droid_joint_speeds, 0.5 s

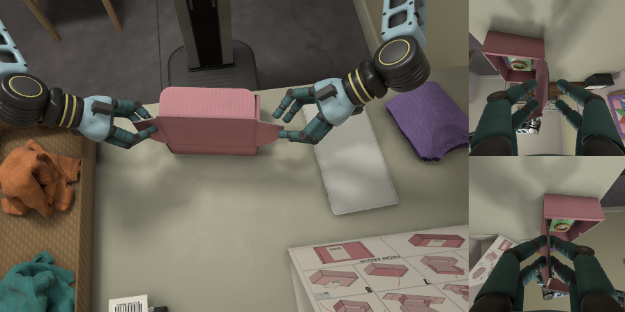R joints 75 46 -82 74 126 -64 -163, 564 -133 926, 3 74 -67, -100 5 1, 0, tips 19 -5 131, 19 7 131, -19 7 131, -19 -6 130. L joints 73 40 -71 62 120 -72 -165, 604 154 950, 8 -75 -66, 100 7 4, 28, tips 19 22 131, 19 -22 131, -19 -22 131, -19 22 131. Torso joints 671. Base. Camera 847 30 1507, -33 2 -94, 12 99 -2

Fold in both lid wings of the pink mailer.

[0.00, 0.00, 0.00, 0.01, 0.00, 0.00, 0.00, 1.00, 0.000, 0.000, 0.000, 0.002, 0.000, -0.002, 0.000, 0.000, 0.000, 0.000, 0.000, 0.000, -0.06, -0.05, 0.00, 0.03, -0.05, 0.09, 0.02, 0.75, 0.000, 0.000, 0.000, 0.000, 0.000, 0.000, 0.000, 0.000, 0.000, 0.000, 0.000, 0.000, 0.000, 0.000, 0.000, 0.000]
